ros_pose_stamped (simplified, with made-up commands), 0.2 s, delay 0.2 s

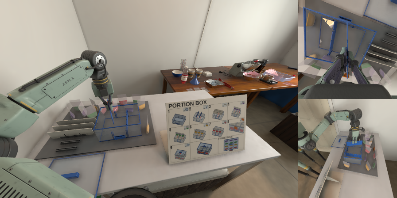R 692 36 186, -1 0 -100, -11 99 0, 2. Base. Camera 238 -30 542, 75 -27 -60, -34 -94 0
pose: {position: {x: 0.6917, y: 0.0359, z: 0.1856}, orientation: {x: 0.053, y: -0.999, z: 0.000, w: 0.003}}
gripper: {position: 0.0022}
base: {forward: 0.0000, left: 0.0000, turn_left: 0.000}

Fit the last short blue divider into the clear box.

pose: {position: {x: 0.6927, y: 0.0358, z: 0.1559}, orientation: {x: -0.026, y: -1.000, z: -0.001, w: -0.001}}
gripper: {position: 0.0000}
base: {forward: -0.0002, left: 0.0000, turn_left: 0.000}
